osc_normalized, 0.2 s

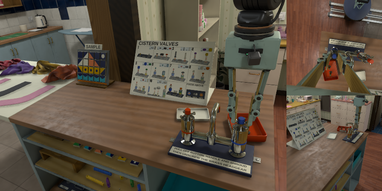R 744 -313 1023, 0 0 -100, 0 100 0, 31. Camera 141 -331 1399, 77 45 -46, 46 -88 -10

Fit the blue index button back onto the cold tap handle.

[0.000, 0.001, 0.000, 0.000, 0.000, 0.000, 0.56]
